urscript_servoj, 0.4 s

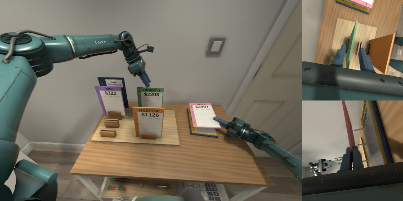R joints 55 29 -74 32 -4 58 -33, 656 -192 855, 51 85 -9, 2 -12 -99, 4. L joints 111 37 -114 66 -48 71 -55, 595 193 1063, 10 -44 -89, -97 -24 0, 32. Torso joints 395. Base. Head 17 37. Camera 112 26 1337, 76 24 -60, 30 -96 0
servoj([0.9590, 0.5008, -1.2950, 0.5545, -0.0617, 1.0158, -0.5773]) # right
rq_move(245) # right
servoj([1.9383, 0.6376, -1.9834, 1.1571, -0.8448, 1.2374, -0.9543]) # left
rq_move(180) # left
set_torso([0.395])
set_base([0.000, 0.000, 0.0000])
set_head([0.3005, 0.6475])

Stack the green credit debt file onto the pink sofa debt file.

servoj([0.9550, 0.4601, -1.2894, 0.4734, -0.0605, 1.0592, -0.5946]) # right
rq_move(254) # right
servoj([1.8902, 0.6440, -2.0211, 1.1856, -0.8453, 1.1535, -0.9772]) # left
set_base([0.000, 0.000, -0.0001])
set_head([0.2984, 0.6455])
